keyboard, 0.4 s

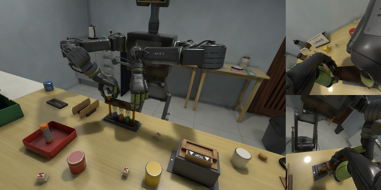R -140 334 578, 0 100 0, 93 0 38, 18, tips 14 31 124, 24 65 126, 6 63 125, -10 40 63, -21 39 57. L -15 336 527, 1 100 1, -10 -1 100, 22, tips 15 -25 125, 24 -66 125, 6 -59 126, -10 -40 66, -22 -39 59. Base. Camera 466, 3 48 88, 100 -7 0

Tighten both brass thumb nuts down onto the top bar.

R> d1 w2 e27 x16 thumb 1 5 -3 index 0 -3 -1 middle 0 -2 -1 ring 0 0 -5 little 0 1 -3 L> w2 i1 e27 j1 x18 thumb 3 -26 -10 index -2 13 -5 middle -1 9 -6 ring 0 0 -4 little 1 0 -4
